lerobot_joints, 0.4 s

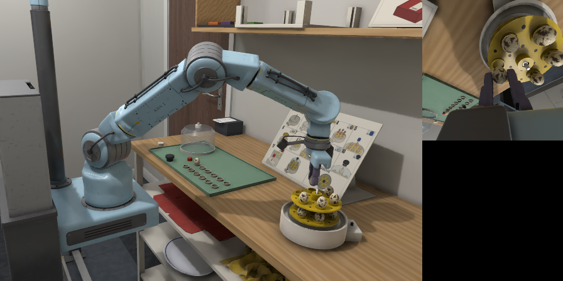R joints 59 47 35 75 -49 78 -10, 521 -396 146, 0 0 -100, -57 -82 0, 24. Torso joints 524. Base. Camera -208 -975 514, 53 80 -30, 84 -54 4
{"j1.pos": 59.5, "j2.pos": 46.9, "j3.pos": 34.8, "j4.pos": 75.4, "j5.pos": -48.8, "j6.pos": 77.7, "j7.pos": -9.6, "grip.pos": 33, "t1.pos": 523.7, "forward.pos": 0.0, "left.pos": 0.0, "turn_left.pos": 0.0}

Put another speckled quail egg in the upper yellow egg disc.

{"j1.pos": 59.4, "j2.pos": 48.1, "j3.pos": 34.2, "j4.pos": 77.1, "j5.pos": -48.5, "j6.pos": 74.3, "j7.pos": -7.6, "grip.pos": 37, "t1.pos": 523.8, "forward.pos": 0.0, "left.pos": -0.2, "turn_left.pos": 0.0}
